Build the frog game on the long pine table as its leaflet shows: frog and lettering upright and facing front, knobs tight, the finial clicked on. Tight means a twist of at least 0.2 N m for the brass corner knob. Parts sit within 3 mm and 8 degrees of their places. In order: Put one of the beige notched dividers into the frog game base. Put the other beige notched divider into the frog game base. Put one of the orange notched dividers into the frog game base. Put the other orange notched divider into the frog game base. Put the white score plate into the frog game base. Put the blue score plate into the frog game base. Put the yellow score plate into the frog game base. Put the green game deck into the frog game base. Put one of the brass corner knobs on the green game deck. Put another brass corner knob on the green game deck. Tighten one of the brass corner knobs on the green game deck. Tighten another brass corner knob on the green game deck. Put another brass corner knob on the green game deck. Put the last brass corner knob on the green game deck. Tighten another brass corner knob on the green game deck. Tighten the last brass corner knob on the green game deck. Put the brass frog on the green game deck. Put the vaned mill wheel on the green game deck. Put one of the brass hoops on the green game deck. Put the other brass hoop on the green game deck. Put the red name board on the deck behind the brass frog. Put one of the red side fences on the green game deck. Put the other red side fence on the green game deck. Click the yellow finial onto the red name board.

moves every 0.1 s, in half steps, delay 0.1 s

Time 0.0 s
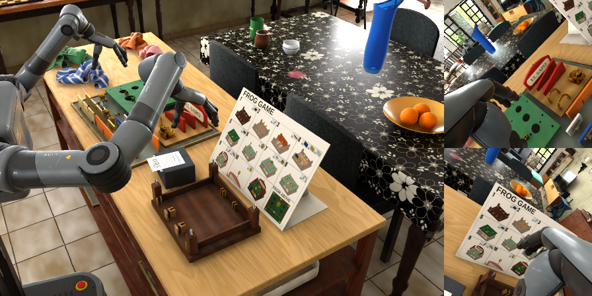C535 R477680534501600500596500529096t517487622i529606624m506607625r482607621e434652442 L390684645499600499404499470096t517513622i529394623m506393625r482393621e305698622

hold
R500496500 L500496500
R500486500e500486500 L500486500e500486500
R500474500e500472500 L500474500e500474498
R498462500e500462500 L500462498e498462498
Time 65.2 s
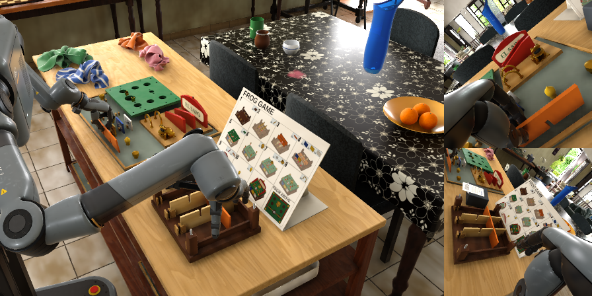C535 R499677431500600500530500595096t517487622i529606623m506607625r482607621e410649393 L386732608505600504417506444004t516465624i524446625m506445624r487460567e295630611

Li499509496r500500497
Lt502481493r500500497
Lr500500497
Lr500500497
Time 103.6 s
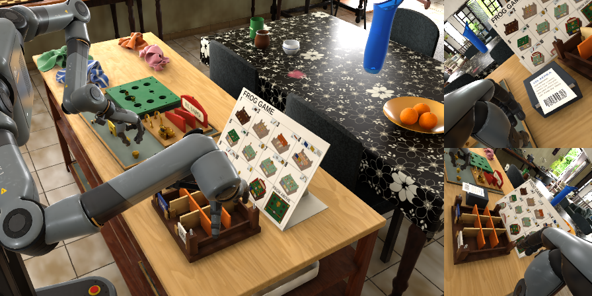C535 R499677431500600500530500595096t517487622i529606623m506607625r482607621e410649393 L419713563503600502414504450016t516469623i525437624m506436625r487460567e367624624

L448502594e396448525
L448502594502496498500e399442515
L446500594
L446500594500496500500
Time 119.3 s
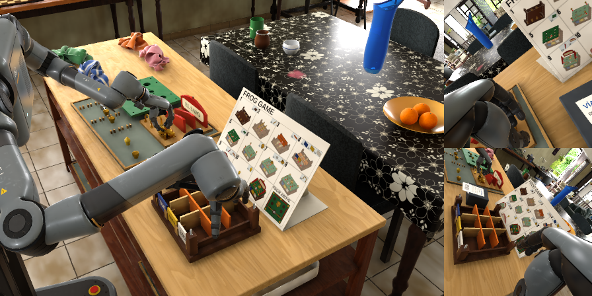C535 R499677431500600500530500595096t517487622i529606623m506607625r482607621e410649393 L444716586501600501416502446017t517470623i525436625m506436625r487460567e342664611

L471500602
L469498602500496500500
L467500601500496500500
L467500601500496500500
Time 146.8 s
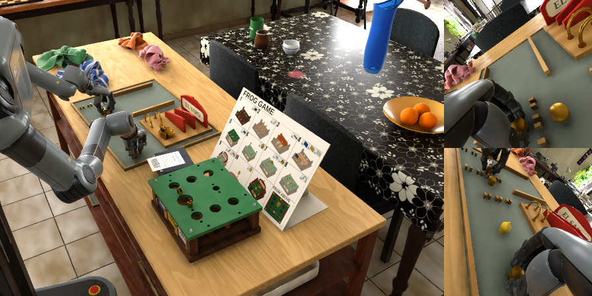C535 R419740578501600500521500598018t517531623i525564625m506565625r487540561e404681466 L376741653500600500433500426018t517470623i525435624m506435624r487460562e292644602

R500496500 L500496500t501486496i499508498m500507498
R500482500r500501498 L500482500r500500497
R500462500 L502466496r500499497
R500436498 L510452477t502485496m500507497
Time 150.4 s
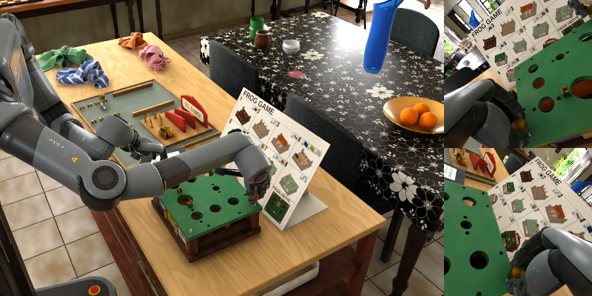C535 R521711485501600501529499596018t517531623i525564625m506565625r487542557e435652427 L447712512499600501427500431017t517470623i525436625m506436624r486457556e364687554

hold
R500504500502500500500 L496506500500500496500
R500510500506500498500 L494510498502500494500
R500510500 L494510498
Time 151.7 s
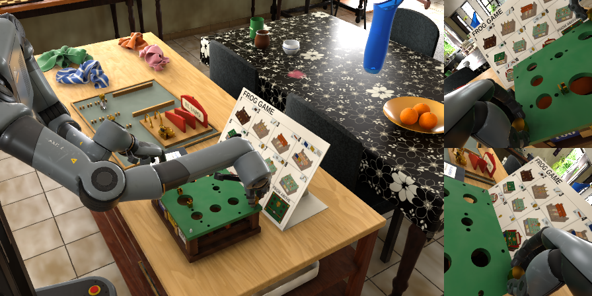C535 R521714485502600503529497596017t517531623i525564624m506564624r486543556e434653427 L446714512503600501427503432017t518470623i525436624m506436624r486457556e362688556

R500504500500546502500 L498504500500546502500
R500506500498566502500e460538471 L498504500500568502500e489494579
R500506500498582500500 L500504502500584500500
R500506502500592498500e454556501 L500504502500594500500
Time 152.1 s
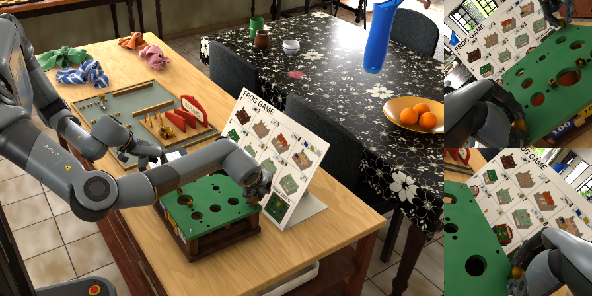C535 R521714485502600502563498577017t516531623i525564624m506564624r486543556e427660422 L446715512503600500406503465017t518470623i525436624m506436624r486457556e360686571

R500506502500596498500 L500504502500598500500
R502506502500598500500 L500504502500600500500e517448603
R502506502500600500500 L500504502500600502500
R502506502498600498500 L500504502500600502500
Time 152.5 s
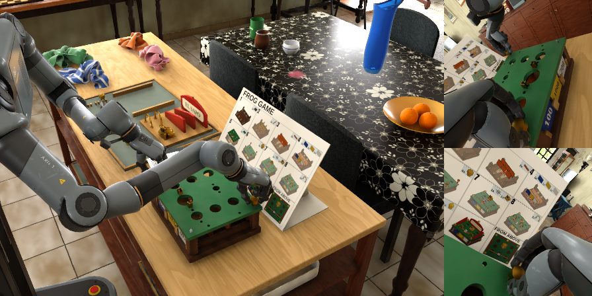C535 R521714486503600501597497525017t516531623i525564624m506564624r486543556e422668427 L445715512502600499404503529017t517470623i525436624m506436624r486457556e362680588

R504506502498598498500 L500504502498598500500
R504506500498598500500 L500504502498598502500
R504506500498598500500 L502506502500598502500
R504506500498598500500e539452600 L502506502500598502500e580436494
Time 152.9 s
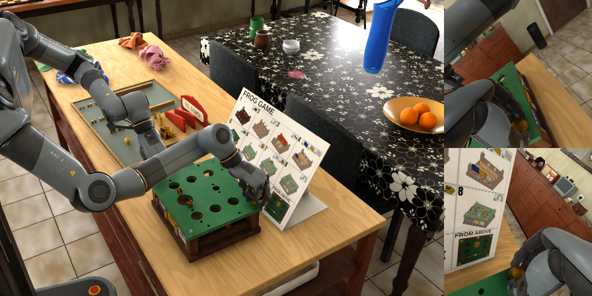C535 R521714486503600499583497445017t516530623i525563624m506564624r486543556e425670452 L445715513500600498458502591017t517470623i525436624m506436624r486457556e381657604

R502506500498596500500t504520495m500491497 L502504502500600502500
R502504498496566500500e533442574 L502504500500602502500
R500504498498526500500 L502504500498598502500
L502504498498566502500
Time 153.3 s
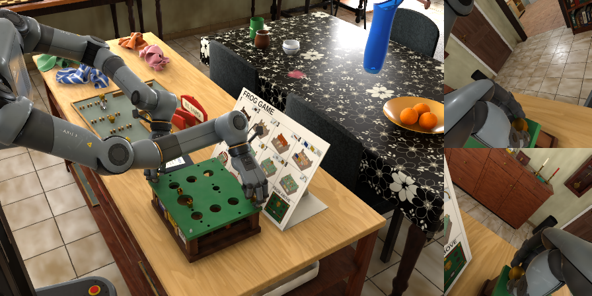C535 R522714486501600497542497409017t516531624i525563624m506565624r486543556e431660466 L446715514499600499523501597017t517470623i525436624m506436624r486457556e393650598

R500506498 L500502498500526502500
R500506498498500502500 Lt500483495
hold
hold
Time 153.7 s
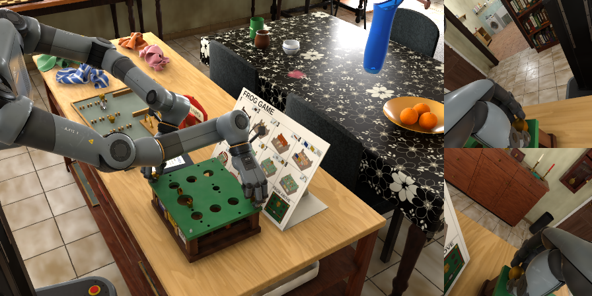C535 R522714486501600497540497409017t516531624i525564624m506565624r486543556e432659467 L446715514498600498550502586017t517470623i525436624m506436624r486457556e398649592

R500504498504498502500t503516495i499491498m500491497 L500502498502498498500t500486496i499508498m500507498
R502502498506494504500t501507498i500496499m500496499 L500500498504494498500t500494498i500503499m500503499
R502502498504490502500t500499500i500500499m500501500 L500500498502490498500t501500500i500499500m500499500
R500502500502484500500t500499500i500501500 L500500500500486498500t500501500
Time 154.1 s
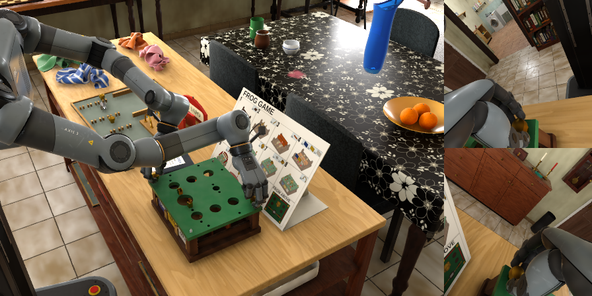C535 R522714486500600499542499409018t517530624i525564624m506565624r486543556e432660465 L446715514499600500548501588018t516470623i525436624m506436624r486457556e398649592

R500502500500470500500t500499500i500502500m500502500 L500500500500470500500t500501500i500498500m500498500
R500500500500450500500t500498500i500502500m500502500 L500502500500450500500t500501500i500498500m500498500
R498500498502424500500t500495500i500504500m500504500 L498502500500424500500t500504500i500495500m500495500
R496500498502402500500t500493499i500505500m500506500r500499504e471534396 L498500500502404500500t500505500i501494500m500495500r500501504
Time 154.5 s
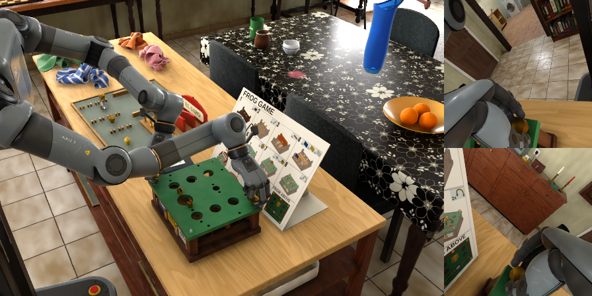C535 R522714486500600500563500422023t517528624i525566624m506567625r486543556e429665457 L446715513499600500526500596022t516473624i525434624m506434624r486457556e394650597

R496500498500394500500m500503500r500499505 L496500498500398498500r500501505
R496498498502396500500t500498500r500499505 L496498496498400498500i500499500r500501505e425560511
R498500498502394500500r500499505 L498500496498398498500r500501505
R498500496502392500500r500499505e505470421 L502500498500396498500r500501505
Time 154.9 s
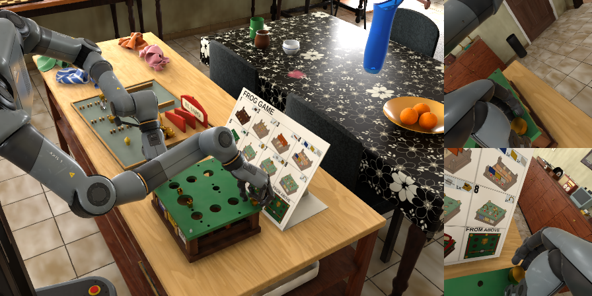C535 R521715486500600499600500497033t517522624i526571624m506571625r487542561e423669432 L445715513499600500445499584032t516477624i526428624m506429624r487458561e375662603

R498498496502396502500r500499504 L502500498502400498500r500501504
R500496496504402502500r500499503 L502500498502404498500r500501503
R502496496504406502500 L502500498502408498500
R502498498502406502500 L500502500502410498500
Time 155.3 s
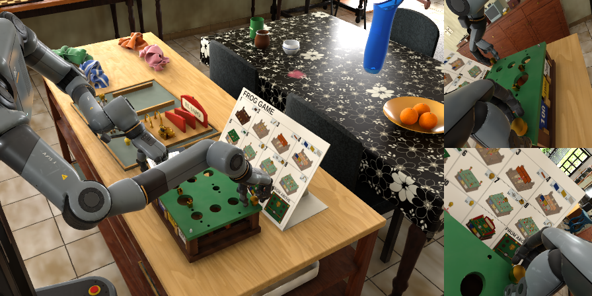C535 R521715485500600498573501568033t517522624i526571624m506571625r487540566e428659423 L445715512499600499403500524032t516477624i526429624m506429624r487459566e366679587

R502496500502412500500 L500502500502414500500
R502494500504424500500 L500500500502424500500e506526419
R502494500502432502500 L500500500502434500500
R502496502502436502500 L500500500502438500500
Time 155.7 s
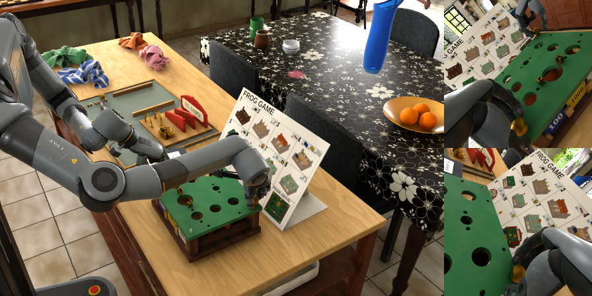C535 R521715484501600499520501598033t517522624i526571624m506571625r487540567e438650433 L446715512501600499407500464032t516477624i526429624m506429624r487460567e365685570

R500496504502456502500 L500500500502458502500
hold
L498500500502498500500
hold
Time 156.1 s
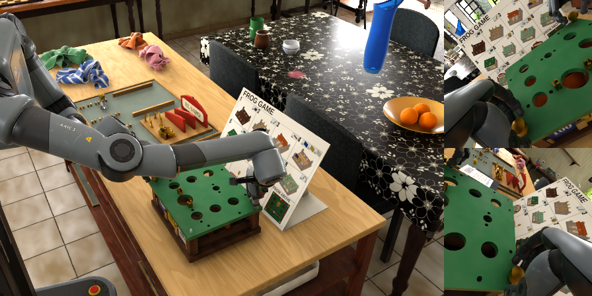C535 R521714485500600500494500600033t517522624i526571624m506571625r487540567e442645442 L446715512500600499418500442032t516477624i526429624m506429624r487460567e366686564

hold
hold
Rt500506500i500497501m500495500 Lt500496500i500504500m500504500
Lt500495500m500505500
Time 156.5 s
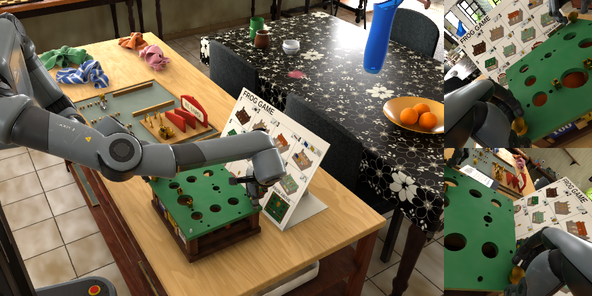C535 R521714485500600500494500600032t517522624i526571624m506571625r487540567e442645443 L446715512501600500418500442032t516477624i526429624m506429624r487460567e366686564

Rt500506500i500496500m500495500 Li500504500
Rt500502499m500499499 Lt500496500i500504500m500505500
Rt501512497i499493498m500494498r500500498 L500500500t501500500i500501500m500501500
Rt502520493i499489497m500490496r500500497 Lt501490497i500504499m500505498r500500499
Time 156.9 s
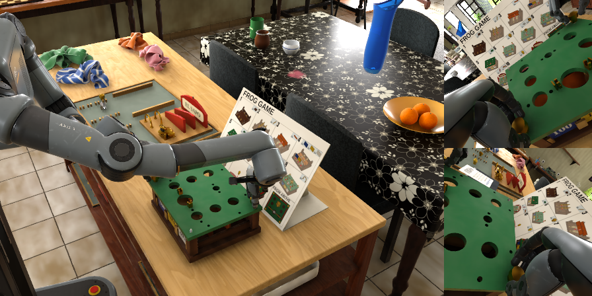C535 R521714485500600500494500600023t517528624i525567625m506567625r487540567e442645443 L446715512501600500418500442022t516472624i525433625m506434625r487460567e366686564

Rt502517495i499492498m500491497 Lt503478493i499510497m500510496r500500497
Rt502519494i499491498m500491497r500500497 Lt504467486i499516494m500515493
R500500500500510500500t502522492i499489497m500489496r500500497 L500500500500510500500t504470487m500515493r500500497
R500500500498534500500r500500497 L500500500500534500500t504469486i499517494m500517493r500500497
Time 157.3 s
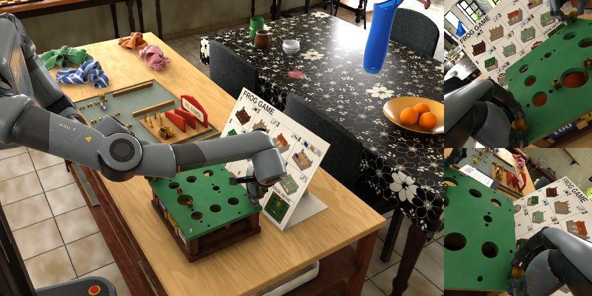C535 R521714485500600500495500600018t517531623i525564624m506565624r487540563e442646441 L446715512500600500418500443017t517469623i525435624m506436624r487460564e365686564

R500500500498554500500t503524491i499489496m500488495r500500497e466534416 L500498500500554500500m500516493r500500497e496488564
R500500500500564500500m500488496r500500497 L500498500500566500500t504470487r500500497
R500502500500576500500e455538435 L500500502500576500500t503473489i499515495m500515494r500500497
R500502500500586498500t503524491m500488495r500501498 L500500502500586500500t503477491i499513496m500513495
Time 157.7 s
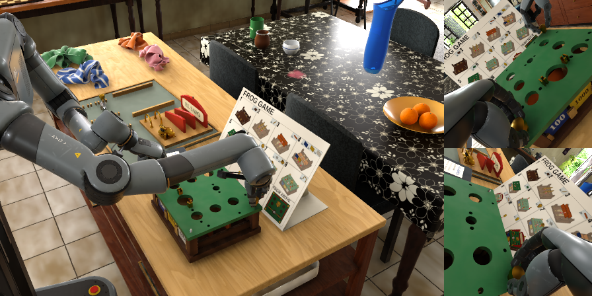C535 R521714485500600499530501595017t517531623i525564624m506565624r487540560e436652428 L446715512500600500403500475016t517468623i525435624m506436624r487460561e365684575

R500502502500590498500t503523492i499489497m500489496r500501498 L500500502500592502500t502479493i499512497m500511496r500499497
R502502502500590500500t502521493i499490497 L500500502500592502500t502481494i499511497m500510496e524440583
R502504502500594500500t502520493m500490496r500501499e470548524 L500500500498594500500t501483494i499510497
R502504502500600500500t502519494i499491498 L500502500498598500500t501485495i499508498m500508497r500499499
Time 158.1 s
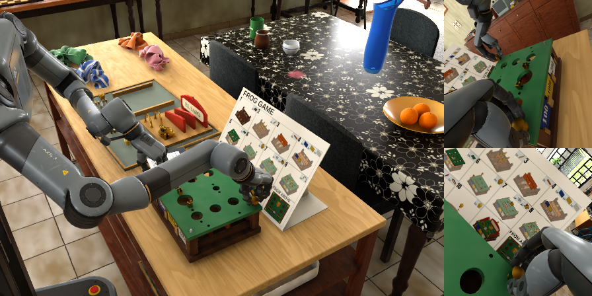C535 R521714485500600500587500549017t517531623i525564624m506565624r487541557e425663423 L445715513500600501413499550017t517469623i525436624m506436624r487459557e370670598

R502504500498602500500t502517495i499492498m500491497r500502499 L500500502498602502500t502486496i499507498r500498499
R504504500498602500500i499493498m500492497 L500500502500602502500t502484495i499508498
R504504500498602500500t502515495i500494498m500493497 L502502502500600502500t503481494i499510497m500510496e576428499
R502504500498602502500t502514496i500495499m500494498 L502502502500600502500t502480493
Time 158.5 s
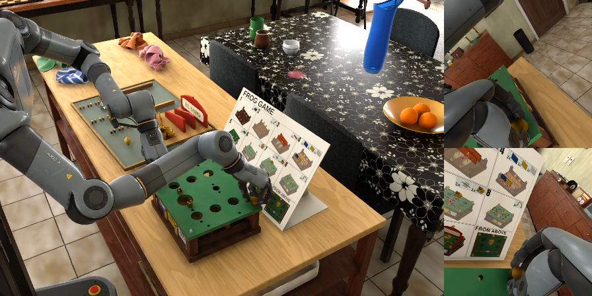C535 R521714486500600501597500475018t516530623i525563624m506564624r486543556e425669439 L445715513500600501472499596017t517469623i525435624m506436624r486457556e386651604

R504504498496602502500t502513496i500496499 L502500502500600502500m500510496
R504502498496602502500t503516495i500494498m500493497 L502500500500602502500t502480493
R502502500496590502500t503517495e537438600 L500500500500592502500t502479493i499511497m500511496
R500502500496552502500t504519494m500493497 L500500500500552502500
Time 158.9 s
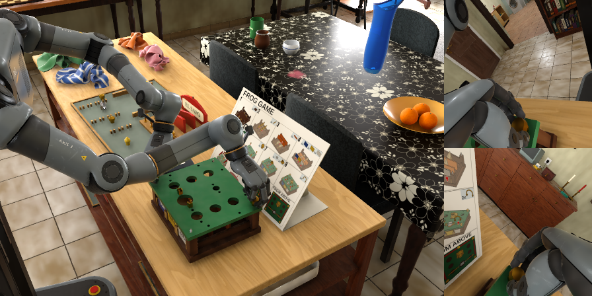C535 R522714486500600501553501415018t516530623i525563624m506564624r486543556e432661461 L446715514501600500546500589017t517469623i525436624m506436624r486457556e400647592

Rt504521493i499493498m500491497 L500500498500518502500
Rt505524492i499492498m500489496 Lt502481494i499510497m500510496
Lt502482494i499509497m500509496
Rt503516495i500494498m500492497 Lt501488497i500506499m500506498
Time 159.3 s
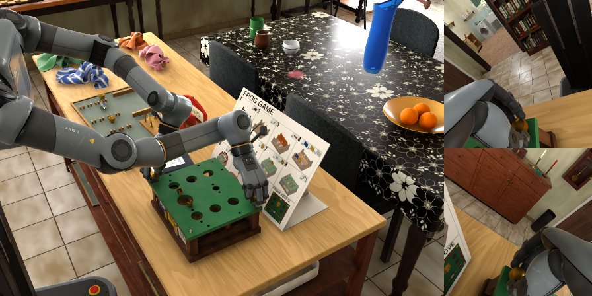C535 R522714486500600500540500408017t516531623i525563624m506565624r486543556e433659464 L446715514500600500559500581017t517470623i525436624m506436624r486457556e401647590

R498502498500496502500t500503499i500498499m500498499 L500500500502496500500t500497500i500501500m500501500
R498502498500492500500t500499500i500501500m500501500 L500500500502492500500t500501500i500499500m500499500
R498502498500490500500t500498500i500501500m500501500 L500500500500490500500t500501500i500499500m500499500
R498502500500484502500t500498500i500502500m500502500 L500500500500482500500t500501500i500498500m500498500
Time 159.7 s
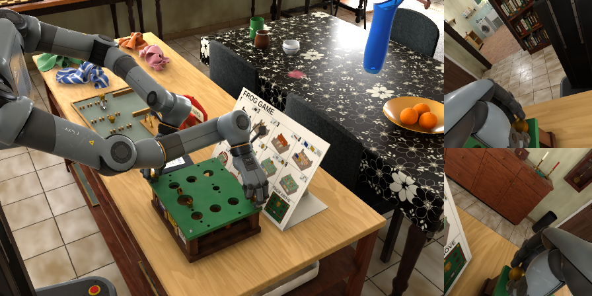C535 R522714486500600500543500410020t516529623i525564624m506565624r486543556e433660463 L446715514500600501556500583020t516471624i525435625m506435625r486457556e401647591

R498502500500466502500t499498500i500503500m500503500 L498500500500466500500t500502500i500497500m500498500
R498500500500446500500t500495500i500505500m500505500r500499502 L498500500500446500500t500505500i501494500m500494500r500501503
R498500500502422500500i500505500r500498506 L498502502500420500500m500495500r500502506
R498500498502404500500m500502500r500497506e475524396 L498502500500404498500i500497500r500503506
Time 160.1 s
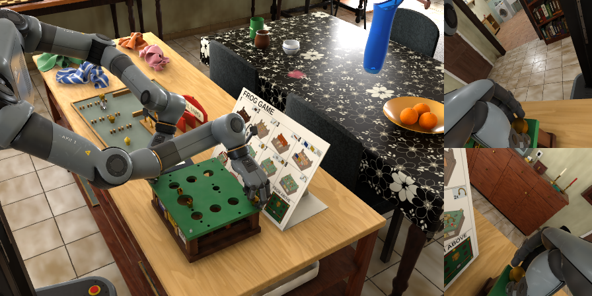C535 R522715486499600500570500429028t516525623i525568624m506570624r486543557e428667449 L446715514499600501525499597028t516475624i526430625m506431625r486457558e393648599

R496500498502400500500r500498507 L496500498500402498500t501502500r500502507
R496500498502404500500r500499505 L496498496498406498500
R498500498502402500500 L498500496498404498500
R500498498502398500500r500500502e503468426 L500500498498400498500r500500502
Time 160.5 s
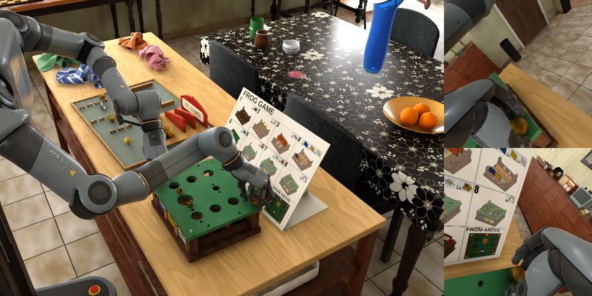C535 R521715486500600499600500496032t516523623i526571624m506571624r487540565e424667430 L445715513499600501454499589032t517477623i526428625m506429625r487460565e380656605

R500498496502400502500t501500500 L500500498500400498500
R500496496504406502500 L500500498502404498500
R500498496504410502500 L502500498502408498500
R504498496502412502500 L502500498502410498500
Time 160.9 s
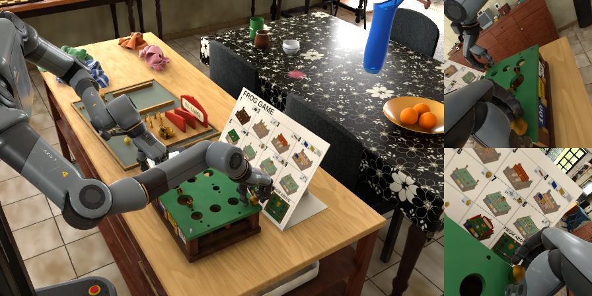C535 R521715485500600498576501565032t517523623i526571624m506571624r487540566e429657421 L445715513499600500406499534033t517478624i526428625m506429625r487460567e368674592

R504496498502414502500 L502502500502414498500
R502494502502422502500 L500502500502422500500
R502494502504432502500 L500500500502430500500
R502496502502436502500 L500500500502436500500e511520429
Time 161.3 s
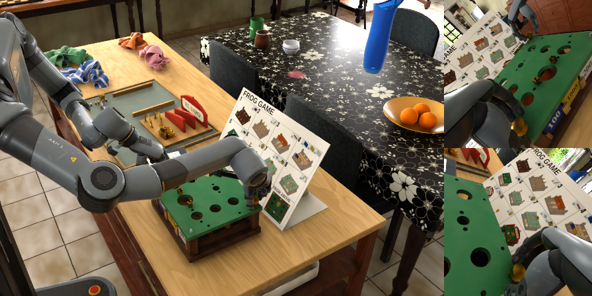C535 R521715484501600499525501597032t517523623i526571624m506571624r487540567e438650431 L446715512500600499404500473033t517478624i526428625m506429625r487460567e366683575

R500496502502448500500 L500500500502448500500
R500496502500472500500 L500500500502472500500
hold
hold
